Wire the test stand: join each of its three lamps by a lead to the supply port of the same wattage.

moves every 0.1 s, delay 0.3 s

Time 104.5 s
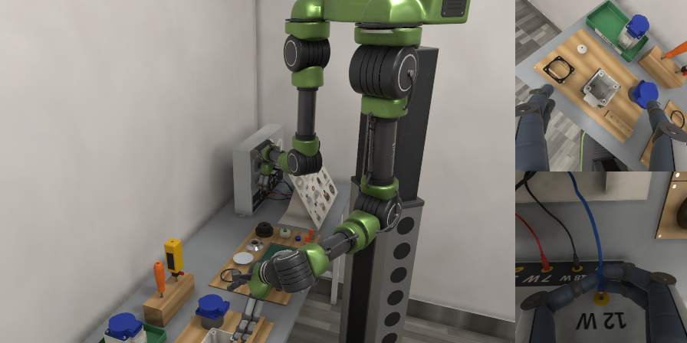C522 R505695686489599504469500405004t500488629i512510630m488510631e540623589 L483672453446584505479481596126t500575645i512426647m488426647e579623493

R495499502
R495499502
R496499502
R496499502
hold
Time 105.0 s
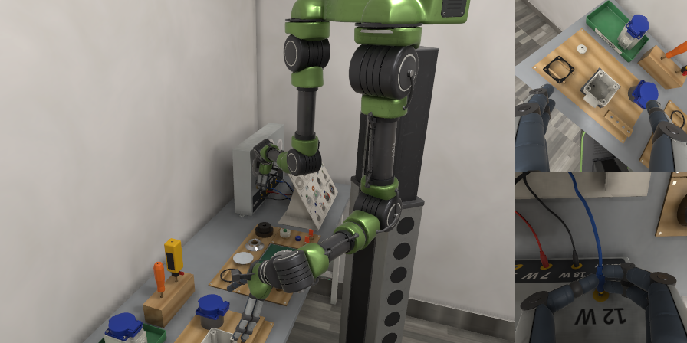C522 R503694686489599504469500405004t500488629i512510630m488510631e539623591 L483672453446584505479481596126t500575645i512426647m488426647e579623493

Rt500506497i500494496m500493496
Rt500507496i500493496m500493495
Rt500508495i500492495m500492495
hold
Rt500508496
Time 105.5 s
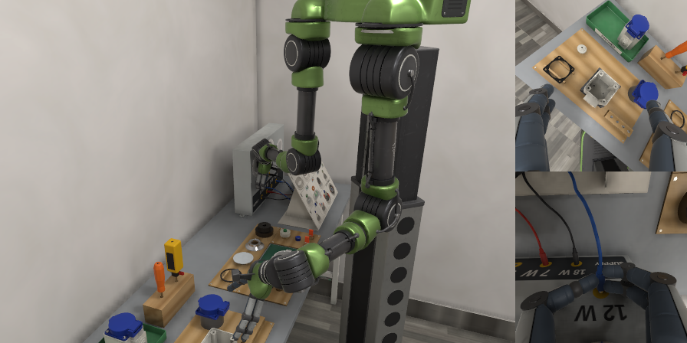C522 R502694687489599504469500405004t500488629i512510630m488510631e539623592 L483672453446584505479481596126t500575645i512426647m488426647e579623493

R498499501500500501500t500512492i500489493m500488492
R496499502t500515490i500487491m500486490
R494499503i500486491m500485490
R492498503
R490498504t500513492
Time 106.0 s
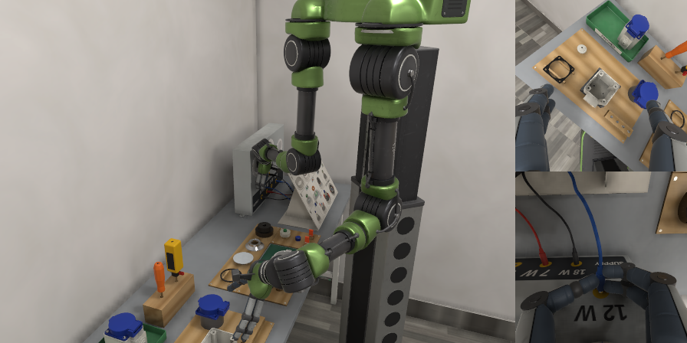C522 R502694687489599504469500405004t500489628i512510630m488510631e539623592 L483672453446584505479481596126t500575645i512426647m488426647e579623493

R489498504
R489498505
Rt500514490i500486492m500486491
R490498505
hold
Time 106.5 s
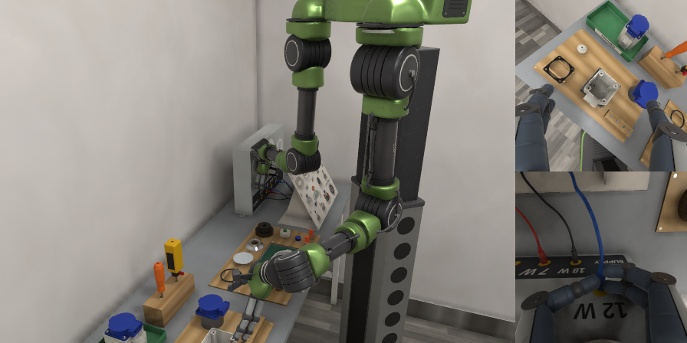C522 R501694687489599503469499405002t500490627i512510630m488509631e538623593 L484672453445584505479481596126t500575645i512426647m488426647e579623493

hold
hold
hold
hold
hold
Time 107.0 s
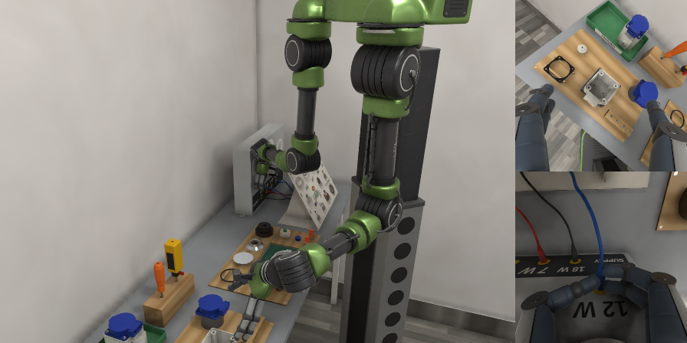C522 R500694688488599503469499405002t500490627i512510630m488509631e538623593 L484672453445584505479481596126t500575645i512426647m488426647e579623493

R492499504
R493500503
R497500502
R501500500
R502500499500500500500
R502500499t500511493i500489494m500489493
Rt500504498i500496498m500496498
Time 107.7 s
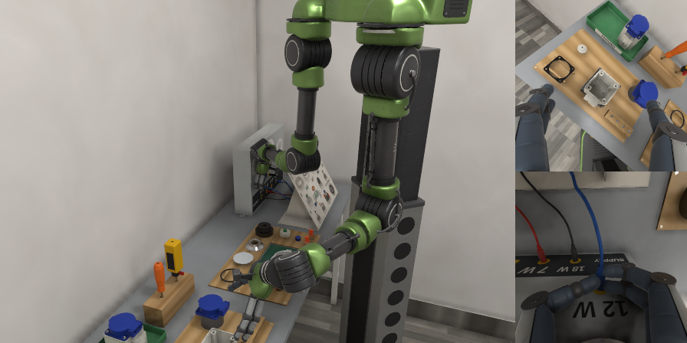C522 R500694688488599503469500405002t500490627i512510630m488509631e538623593 L484672453445584505479481596126t500575645i512426647m488426647e579623493

Rt500499500i500501500m500501500
Rt500498500i500502500m500502500
Rt500497500i500503500m500504500
Rt500496500i500504500m500504500
Rt500491501i500507499m500508499
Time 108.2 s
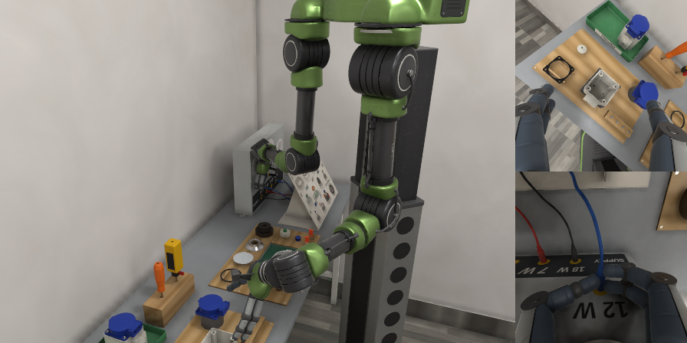C522 R500695688488599503469500405004t500489627i512511631m488510631e538623592 L483672453446584505479481596126t500575645i512426647m488426647e579623493

Rt500492502i500506500
Rt500496502
Rm500502500
hold
hold
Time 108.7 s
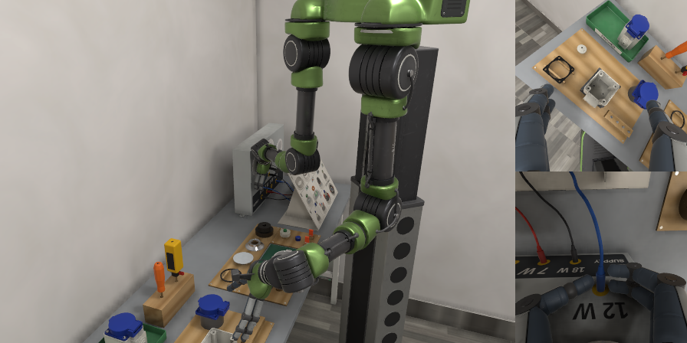C522 R500695687488599503469499405020t500481628i512518630m488517631e538623592 L483672453446584505479481596126t500575645i512426647m488426647e579623493

R503491492501501500500
R504484481
R498484461
R489489444499499500500
R481495431499498501500
R478498428499497501500
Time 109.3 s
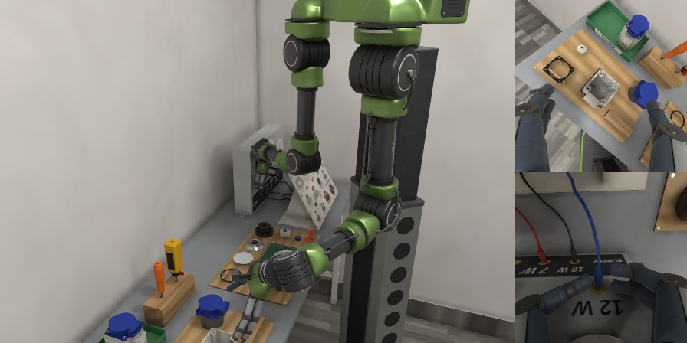C522 R501693685488599504469500405022t500480629i512519631m488519630e540623590 L483672453446584505479481596126t500575645i512426647m488426647e579623493

R479500434499497501500
R482502443
R485502457498499500500
R488502469
R492501483
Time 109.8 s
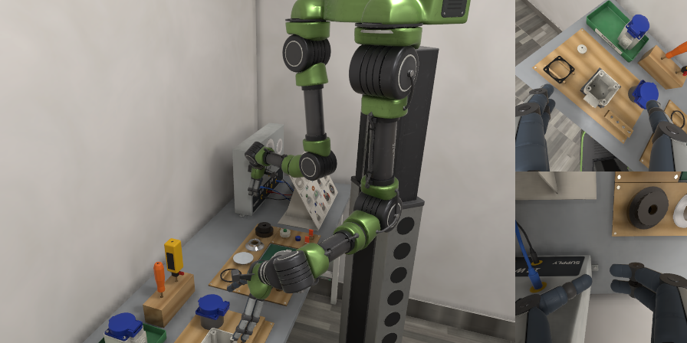C522 R493690659488599504471500404022t500480629i512519631m488519630e552621577 L483672453446584505479481596126t500575645i512426647m488426647e579623493

hold
hold
R501500499
hold
hold
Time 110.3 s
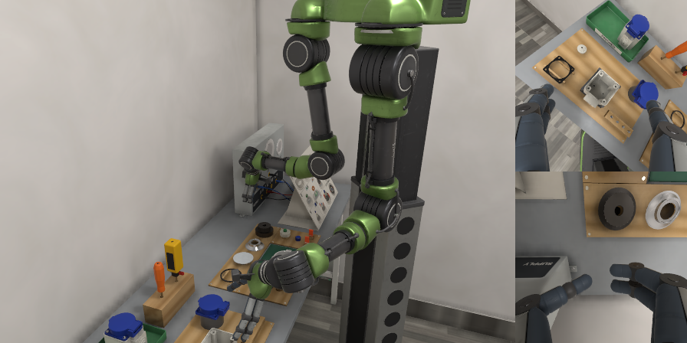C522 R488691647488599502472499404022t500480629i512519631m488519630e557620577 L483672453446584505479481596126t500575645i512426647m488426647e579623493

hold
hold
hold
hold
hold
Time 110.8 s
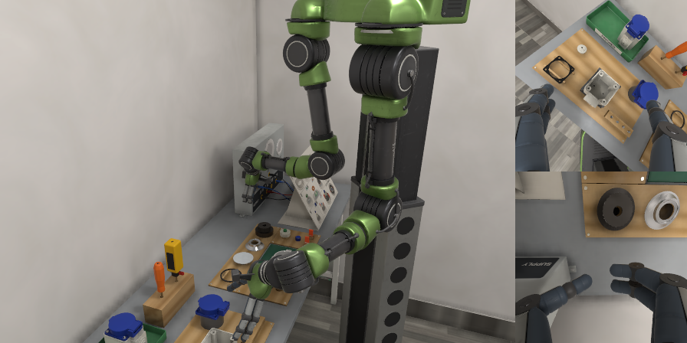C522 R488691646488599502472498404022t500480629i512519631m488519630e557620577 L483672453446584505479481596126t500575645i512426647m488426647e579623493

hold
hold
hold
hold
hold
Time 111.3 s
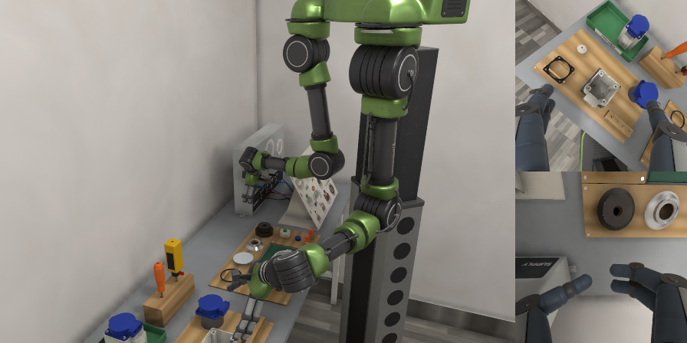C522 R488691646488599502472498404022t500480629i512519631m488519630e558620577 L483672453446584505479481596126t500575645i512426647m488426647e579623493

done
